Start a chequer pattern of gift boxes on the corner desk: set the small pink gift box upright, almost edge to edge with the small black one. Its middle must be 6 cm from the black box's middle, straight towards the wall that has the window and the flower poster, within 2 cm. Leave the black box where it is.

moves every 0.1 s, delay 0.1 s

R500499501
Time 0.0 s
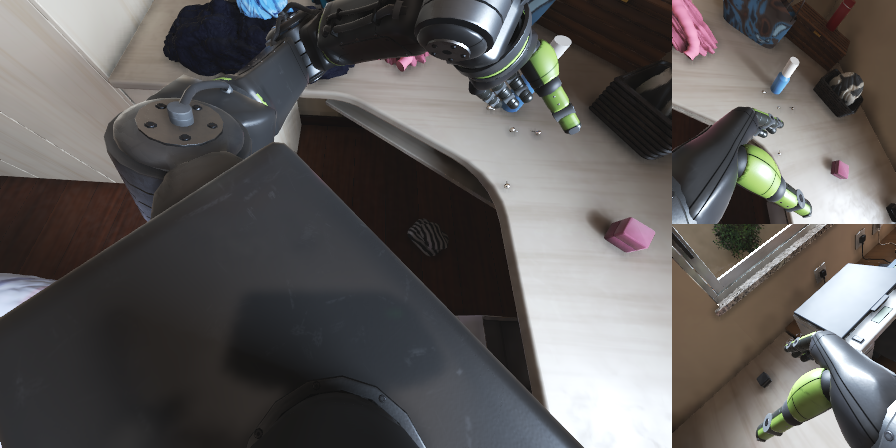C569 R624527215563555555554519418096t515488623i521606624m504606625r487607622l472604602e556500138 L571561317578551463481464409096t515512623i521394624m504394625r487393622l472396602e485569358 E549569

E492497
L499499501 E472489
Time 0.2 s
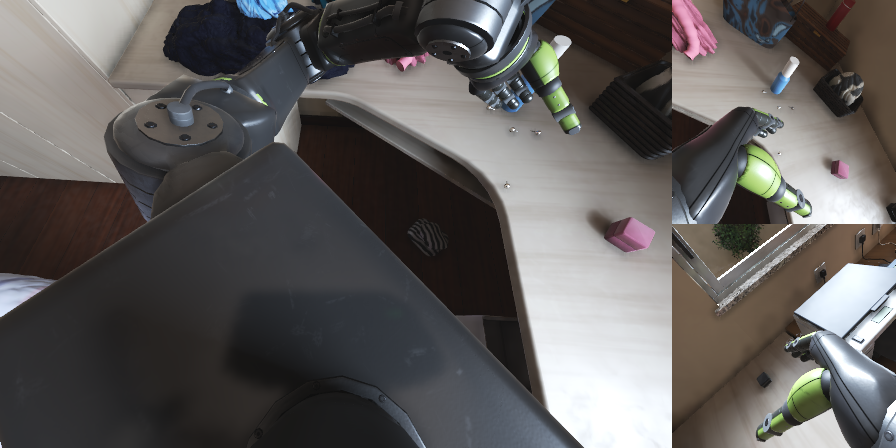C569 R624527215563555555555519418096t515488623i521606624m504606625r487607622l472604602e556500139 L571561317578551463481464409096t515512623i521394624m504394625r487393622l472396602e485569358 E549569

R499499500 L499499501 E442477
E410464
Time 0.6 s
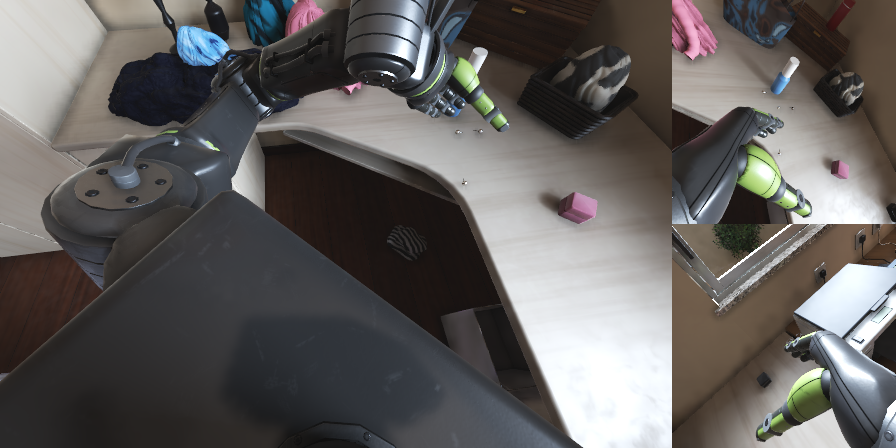C563 R625528247546555570574519436096t515488623i521606624m504606625r487607622l472604602e580501155 L548562332585551485505464407096t515512623i521394624m504394625r487393622l472396602e454570348 E534563

E349440
E348439
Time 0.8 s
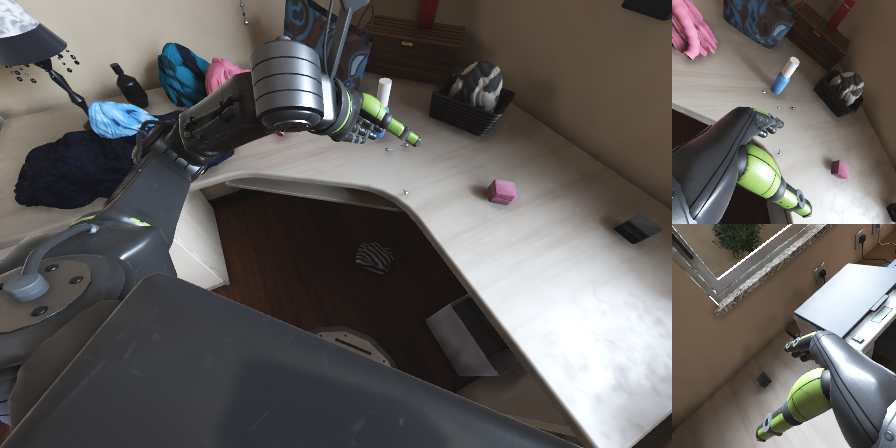C556 R616530283523555581590519461096t515488623i521606624m504606625r487607622l472604602e601503182 L516564340585551512534464413096t515512623i521394624m504394625r487393622l472396602e422572327 E516556

E357443
E376451
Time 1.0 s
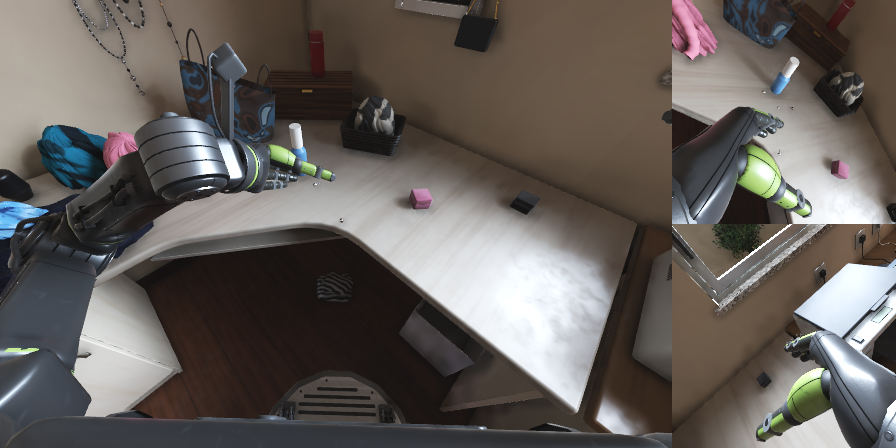C548 R594532317495555584598519493096t515488623i521606624m504606625r487607622l472604602e613505217 L481566338576551539560464429096t515512623i521394624m504394625r487393622l472396602e396574294 E497548

E404462
E437475
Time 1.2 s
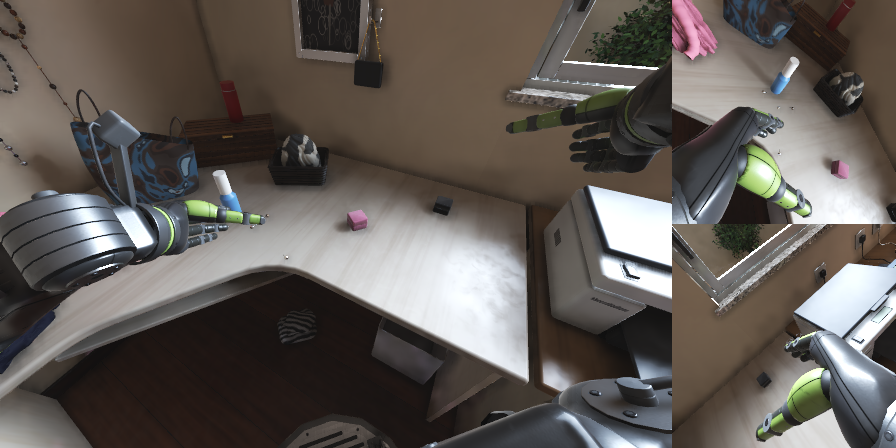C542 R568534338473555579596519520096t515488623i521606624m504606625r487607622l472604602e613507246 L453568328563551558577464448096t515512623i521394624m504394625r487393622l472396602e383576263 E481542

hold
hold
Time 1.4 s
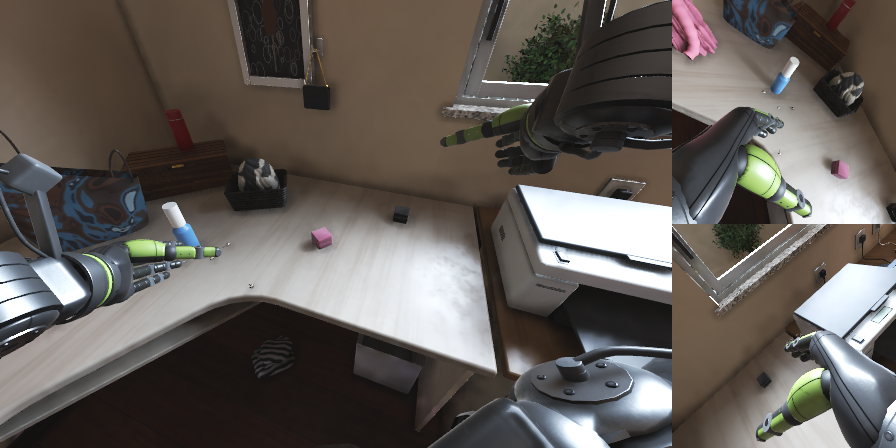C539 R553535346462555575593519532096t515488623i521606624m504606625r487607622l472604602e610508261 L440569320555551566584464458096t515512623i521394624m504394625r487393622l472396602e380577247 E473539

hold
hold
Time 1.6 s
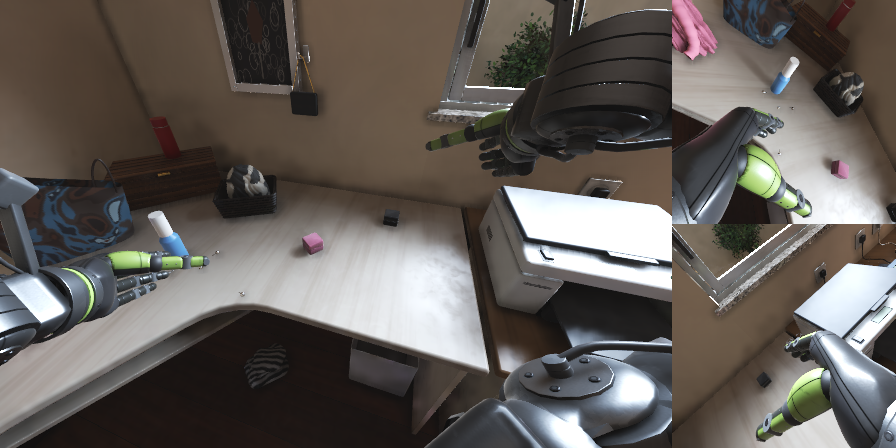C538 R550535347461555574592519535096t515488623i521606624m504606625r487607622l472604602e609508264 L438569319553551567585464461096t515512623i521394624m504394625r487393622l472396602e379577243 E472538

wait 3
R499500500
R500501501499501503500
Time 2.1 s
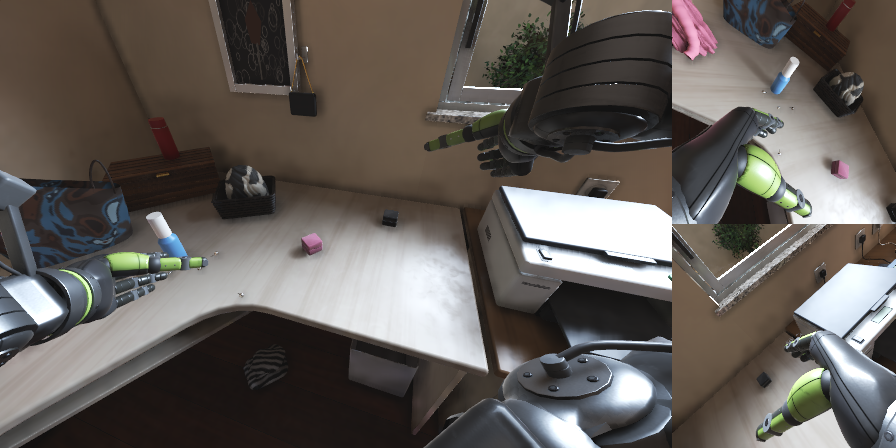C538 R550535347460555574592519535096t515488623i521606624m504606625r487607622l472604602e609508264 L438569319553551568585464461096t515512623i521394624m504394625r487393622l472396602e379577243 E472538

R502503503498502507500
R504505506497503511500
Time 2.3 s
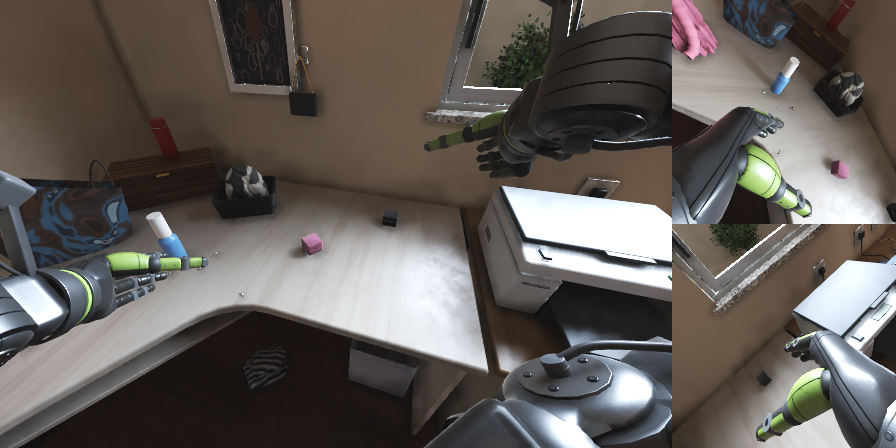C538 R550536347459554574591523534096t515488623i521606624m504606625r487607622l472604602e609509264 L438569319553551568585464461096t515512623i521394624m504394625r487393622l472396602e379577243 E472538

R506507508496505515500
R506510510495506520500e509516506
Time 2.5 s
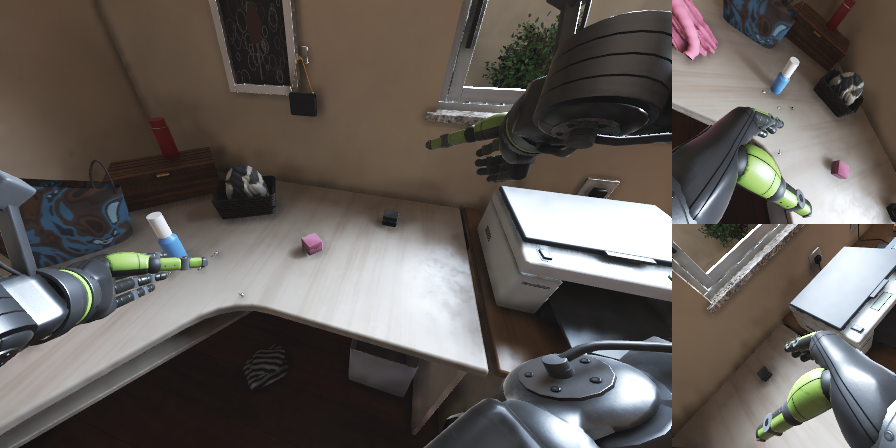C538 R551537349456552573590532531096t515488623i521606624m504606625r487607622l472604602e611511265 L438569319553551568585464461096t515512623i521394624m504394625r487393622l472396602e379577243 E472538

R506513512493507524500
R506517515491509527500
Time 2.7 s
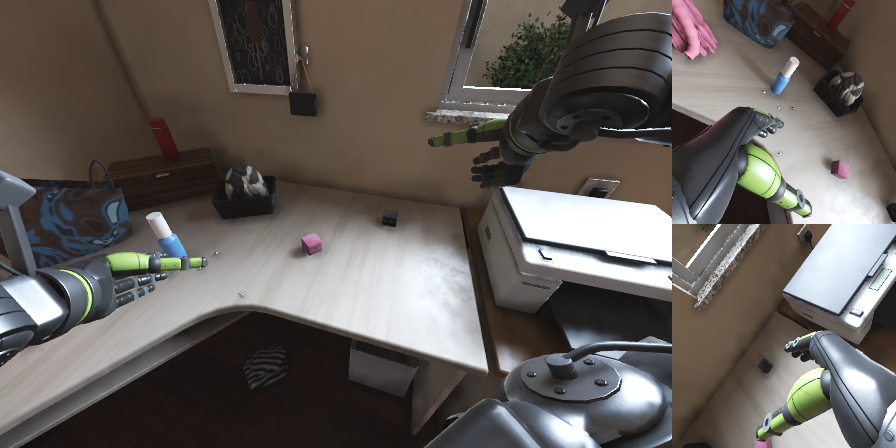C538 R552539351452547574584548525096t515488623i521606624m504606625r487607622l472604602e613515267 L438569318553551568585464461096t515512623i521394624m504394625r487393622l472396602e379577243 E472538

R504521517490510530500
R500524518488511531500e510529518
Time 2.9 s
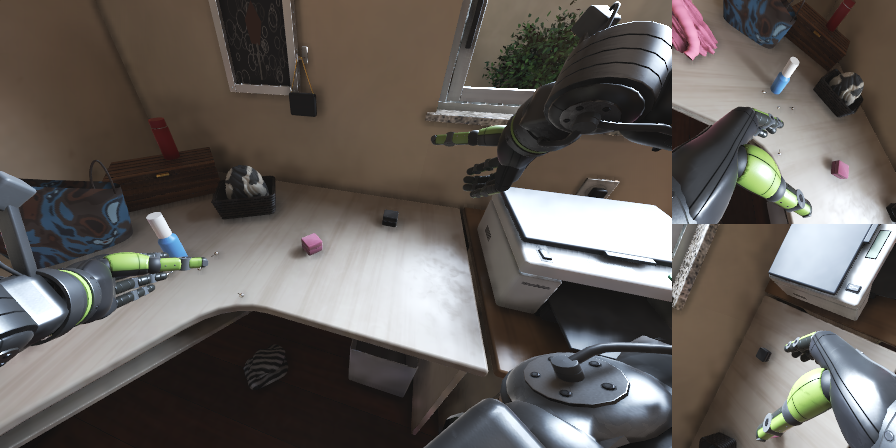C538 R553543355447542574573567515096t515488623i521606624m504606625r487607622l472604602e616520269 L438569318553551568585464461096t515512623i521394624m504394625r487393622l472396602e379577243 E472538

R496527519485512533500e508532522
R492530521483513534500e506535525
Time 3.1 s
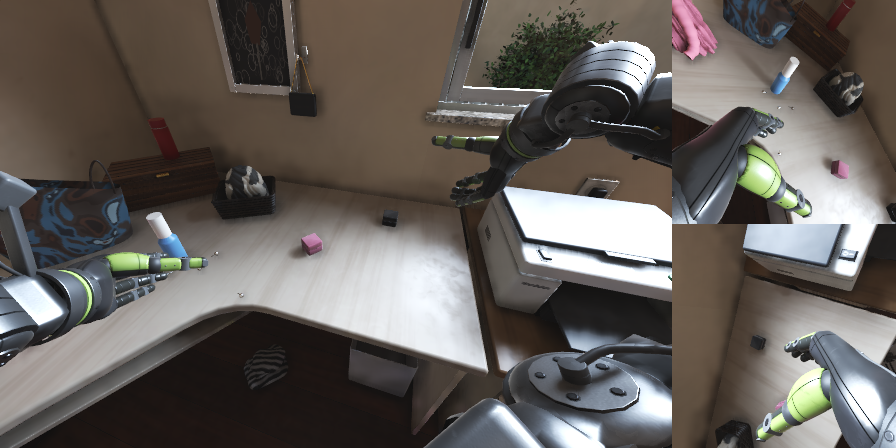C538 R553549359444535575555583502096t515488623i521606624m504606625r487607622l472604602e618527273 L438569318553551568585464461096t515512623i521394624m504394625r487393622l472396602e379577243 E472538

R486533521481513534500e502534527
R480535521479513533500e499533529
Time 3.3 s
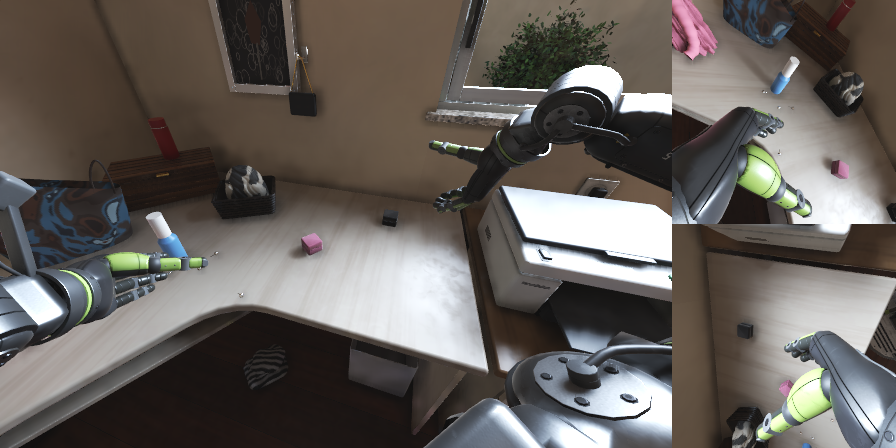C538 R551555364443530576531594485096t515488623i521606624m504606625r487607622l472604602e619534278 L438569318553551568585464461096t515512623i521394624m504394625r487393622l472396602e379577243 E472538

R473537520476513531500e495533533
R466537519475512529500e491531535
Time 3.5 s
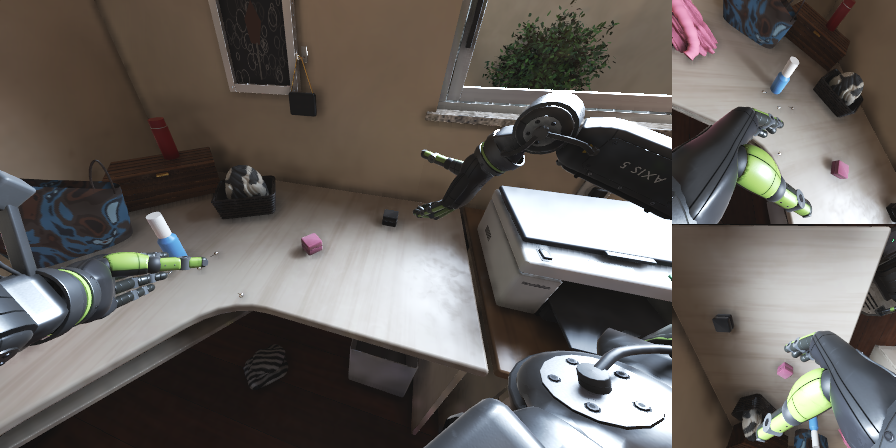C538 R546564369443529577504594467096t515488623i521606624m504606625r487607622l472604602e619542285 L438569318553551568585464461096t515512623i521394624m504394625r487393622l472396602e379577243 E472538

R461537517473512526500e485527536
R457535514472512523500e481523537
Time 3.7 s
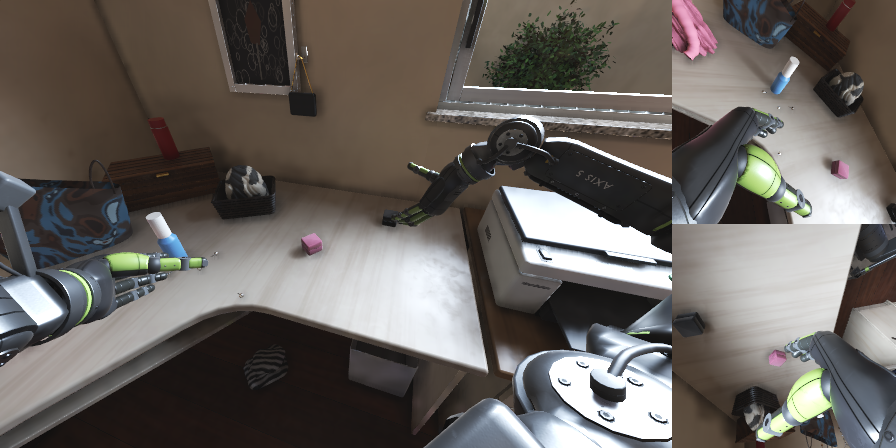C538 R538572373443532576480584450096t515488623i521606624m504606625r487607622l472604602e617549293 L438569318553551568585464461096t515512623i521394624m504394625r487393622l472396602e379577243 E472538

R454535511472511519500e478519537 Le500499501
R451532508472511515500e475514537
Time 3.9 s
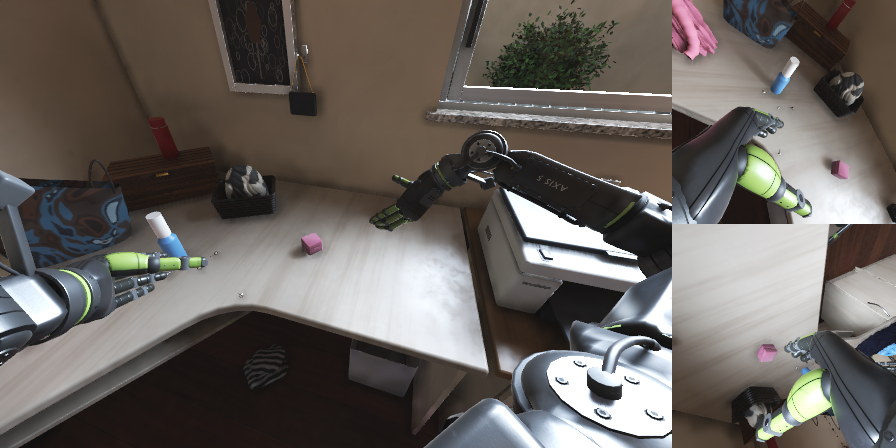C538 R529581376444539573462567436096t515488623i521606624m504606625r487607622l472604602e613554301 L438569318553551568585464461096t515512623i521394624m504394625r487393622l472396602e379577243 E472538

R449529507472511512500e472509536
R451529504473510508500e470503534
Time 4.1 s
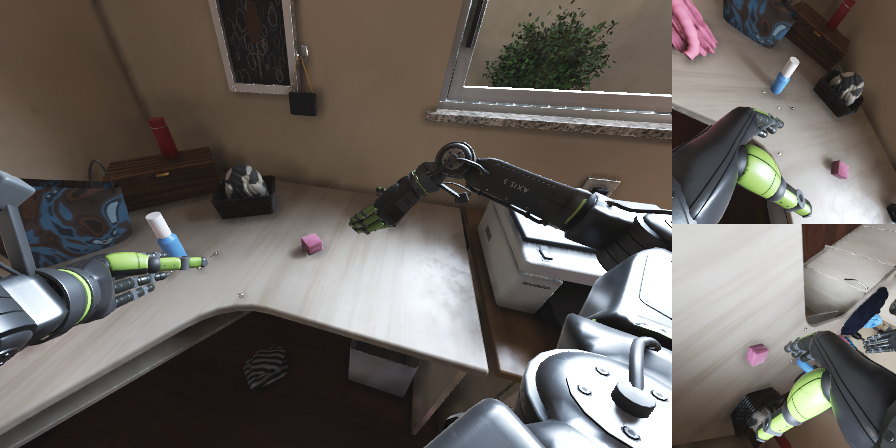C538 R518588378445548568451547427096t515488623i521606624m504606625r487607622l472604602e608557309 L438569318553551568585464461096t515512623i521394624m504394625r487393622l472396602e379577243 E472538

R456525502476510505500e469501530
R459521501479510502500e469498527
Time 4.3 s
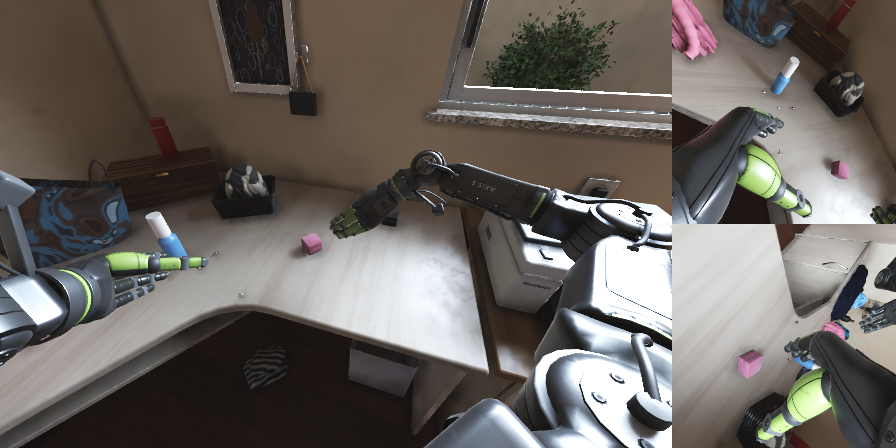C538 R508594379447559562443529423096t515488623i521606624m504606625r487607622l472604602e601558316 L438569318553551568585464461096t515512623i521394624m504394625r487393622l472396602e379577242 E472538

R463519501481510500500e470493524
R468516502483510498500e471490521
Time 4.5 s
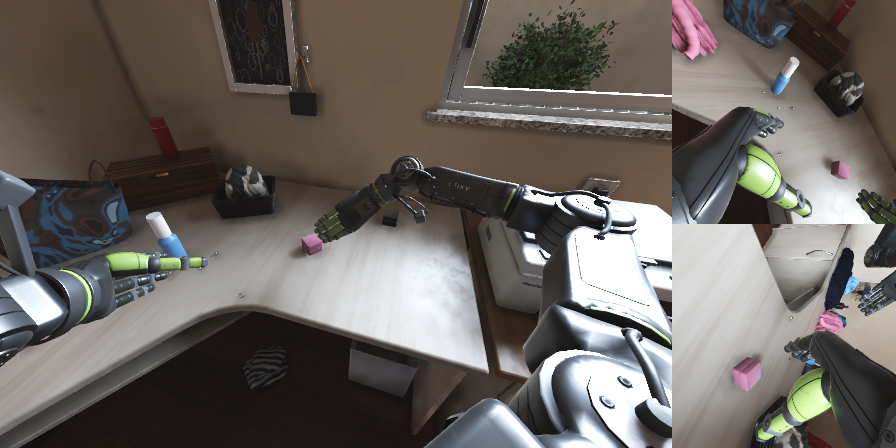C538 R499600379451568555437516424096t515488623i521606624m504606625r487607622l472604602e594558323 L438569318553551568585464461096t515512623i521394624m504394625r487393622l472396602e379577242 E472538

R473513503486510497500e472489517 Le500499500
R478510503489510497500e474488514
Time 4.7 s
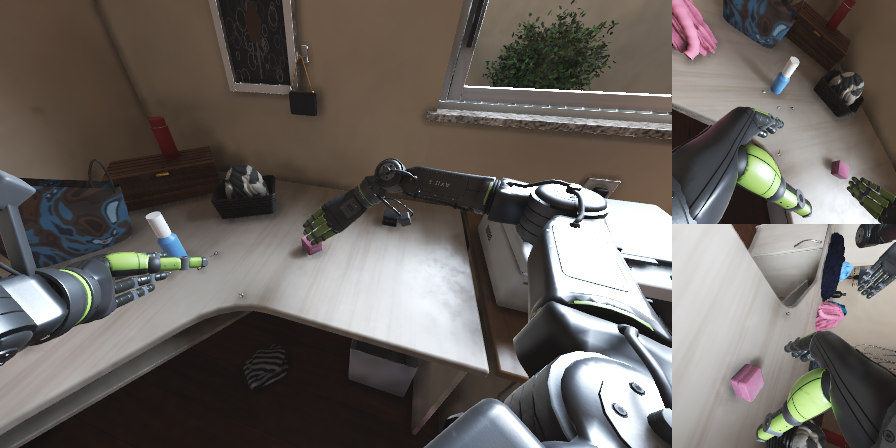C538 R493604380457575550431508428096t515488623i521606624m504606625r487607622l472604602e587556327 L438569318553551568585464461096t515512623i521394624m504394625r487393622l472396602e379577243 E472538

R482507504491509497500e476489512
R485505504493508497500e481490508
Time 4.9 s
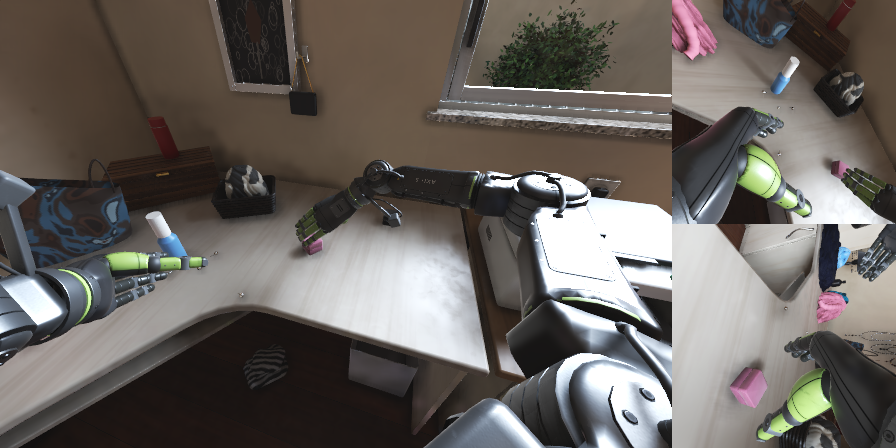C538 R489606380462580546426504433096t515488623i521606624m504606625r487607622l472604602e582553330 L438569318553551568585464461096t515512623i521394624m504394625r487393622l472396602e380576243 E472538

R489503504495507497500e483491507
R492502503496505497500e486492505
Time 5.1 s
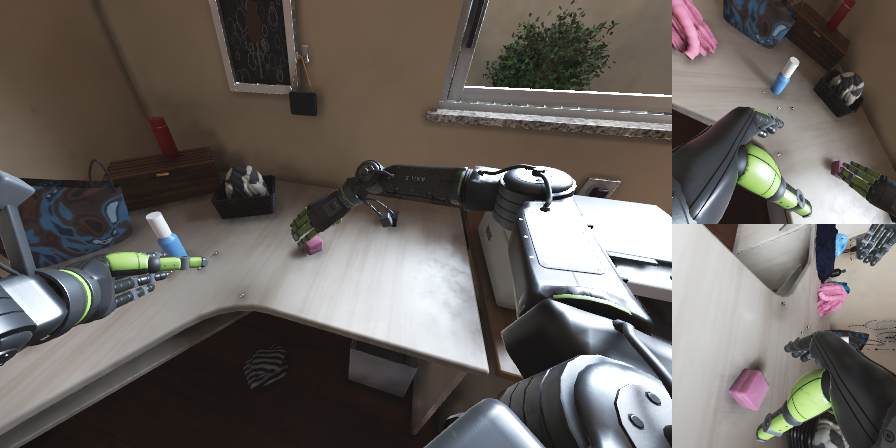C538 R486608382467583544422502437096t515488623i521606624m504606625r487607622l472604602e577551333 L438569318553551568585464461096t515512623i521394624m504394625r487393622l472396602e379577243 E472538

R494501502498504498500e489494504
R497500501499503499500e494496502
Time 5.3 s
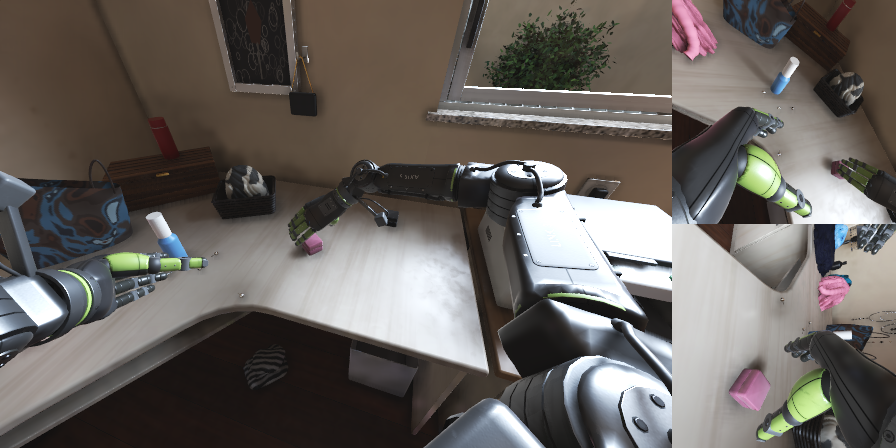C538 R485609382470585543420502440096t515488623i521606624m504606625r487607622l472604602e574549334 L438569318553551568585464461096t515512623i521394624m504394625r487393622l472396602e379577242 E472538

R499499500
hold
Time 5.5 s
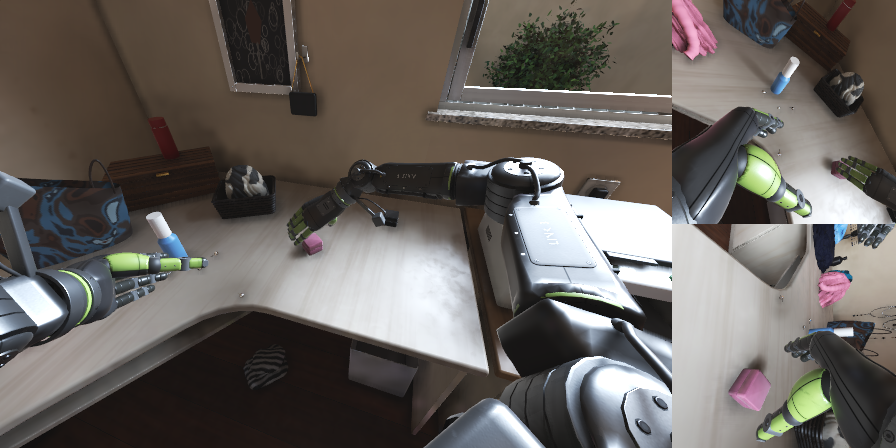C538 R484609383471586543419502441096t515488623i521606624m504606625r487607622l472604602e573548334 L438570318553551568585464461096t515512623i521394624m504394625r487393622l472396602e380577242 E472538

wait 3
R500498498
R500497498
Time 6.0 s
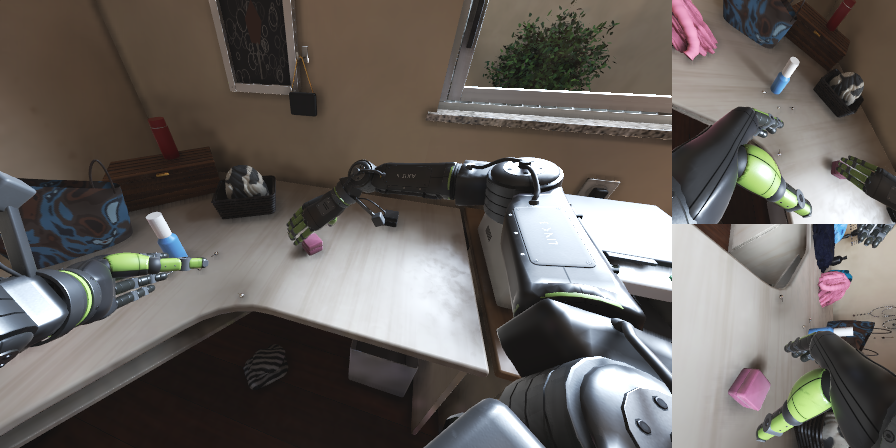C538 R484609383471586543419502441096t515488623i521606624m504606625r487607622l472604602e573548334 L438570318553551568585464461096t515512623i521394624m504394625r487393622l472396602e379577242 E472538

hold
hold
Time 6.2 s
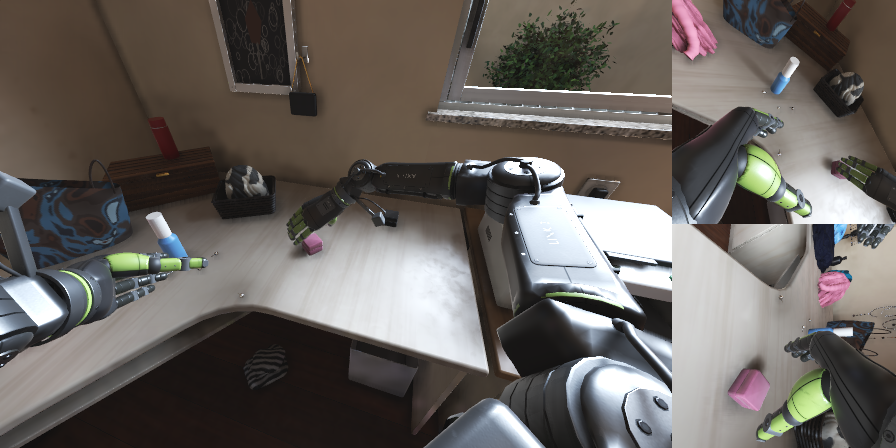C538 R484608383471586543419502441096t515488623i521606624m504606625r487607622l472604602e573548334 L438570318553551568585464461096t515512623i521394624m504394625r487393622l472396602e379577242 E472538

R500500500t500501500i500499500m500499500r500499500l500499500
R499506504t500512501i500488501m500488500r500488500l500491505
R498513508500501499500t500511501i500487501l500492504
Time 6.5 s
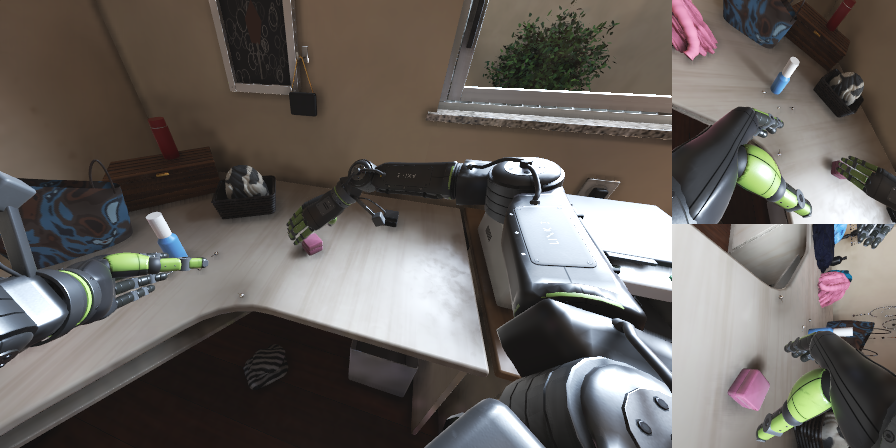C538 R484609383471586543419502441096t515488623i521605624m504606625r487606622l472604602e573548334 L438570318553551568585464461096t515512623i521394624m504394625r487393622l472396602e379577242 E472538

R498522509i500494501m500489500r500490500
R498528508500501500500t500504500i500497500l501496502
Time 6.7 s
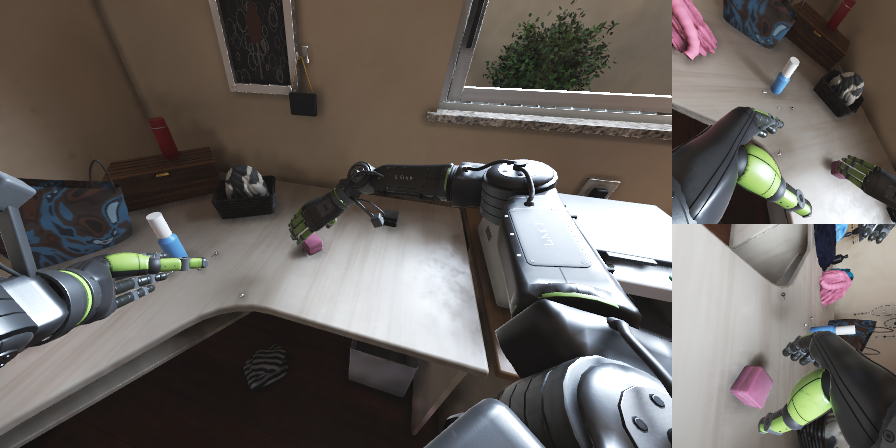C538 R484612385472586543419503442084t515497624i521595625m504597625r488597622l472598606e571549335 L438570318553551568585464461096t515512623i521394624m504394625r487393622l472396602e379577242 E472538

R499526505t500506501i500497500m500499500
R500520502t500502500i500498500m500499500
